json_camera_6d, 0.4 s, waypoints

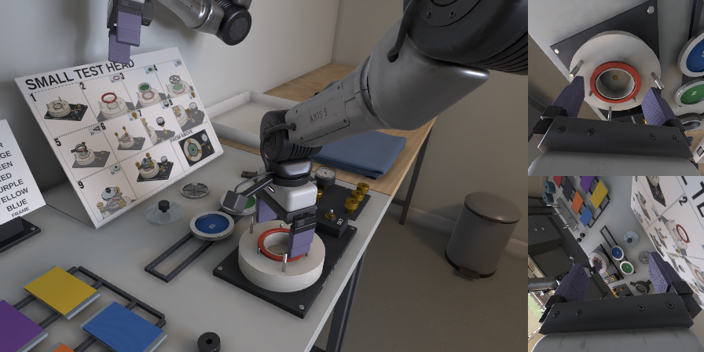R -261 -239 705, -1 100 -7, -48 5 88, 94. L 30 90 633, -6 87 48, -49 -45 75, 90. Base. Camera 464, 6 -87 -49
{"right": {"position": [-0.261, -0.239, 0.705], "rotation": [-0.877, -0.044, -0.479, -0.481, 0.051, 0.875], "gripper": 0.094}, "left": {"position": [0.030, 0.090, 0.633], "rotation": [-0.868, 0.195, -0.456, -0.492, -0.447, 0.747], "gripper": 0.090}, "base": [0.000, 0.000, 0.000]}

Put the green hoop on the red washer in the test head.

{"right": {"position": [-0.261, -0.239, 0.704], "rotation": [-0.877, -0.044, -0.479, -0.481, 0.051, 0.875], "gripper": 0.094}, "left": {"position": [0.017, 0.014, 0.632], "rotation": [-0.868, 0.196, -0.456, -0.493, -0.447, 0.746], "gripper": 0.094}, "base": [0.000, 0.000, 0.000]}
